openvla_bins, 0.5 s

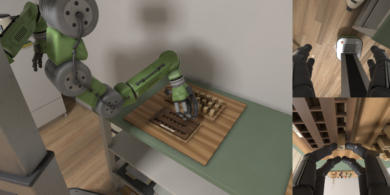R 192 79 919, 39 88 26, 63 -46 63, 16, tips 18 -15 147, 18 16 147, -18 8 147, -18 -8 147. L -454 -137 1013, 2 81 58, 97 13 -21, 126, tips 18 74 147, 18 -74 147, -18 -74 147, -18 74 147. Base. Camera 665, -2 -81 -58

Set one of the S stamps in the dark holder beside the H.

138 102 124 128 128 128 41 128 126 128 128 128 128 128 135 128 128 121 128 128 128 128 128 128 128 255 128 128 128 128 128 128 128 128 128 128 128 128 128 128 128
